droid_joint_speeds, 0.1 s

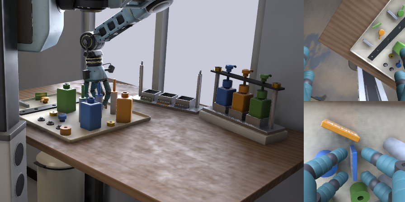R joints 92 38 -126 104 -96 64 12, 402 -192 35, -9 -13 -99, -57 -81 15, 17, tips 19 -16 131, 19 17 131, -19 17 131, -19 -17 131. L joints 114 38 -95 95 -71 98 -33, 472 145 355, 0 0 -100, 0 -100 0, 112, tips 19 66 131, 19 -66 131, -19 -66 131, -19 66 131. Torso joints 745. Base. Camera -1052 -500 478, 96 8 -28, 9 -99 6

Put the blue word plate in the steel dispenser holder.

[0.00, 0.00, 0.00, 0.00, 0.00, 0.00, 0.00, 0.91, 0.000, 0.052, -0.001, 0.000, -0.054, -0.001, 0.000, -0.054, -0.001, 0.000, 0.054, -0.001, 0.00, 0.00, 0.00, 0.00, 0.00, 0.00, 0.00, 0.00, 0.000, 0.000, 0.000, 0.000, 0.000, 0.000, 0.000, 0.000, 0.000, 0.000, 0.000, 0.000, 0.000, 0.000, 0.000, 0.00]
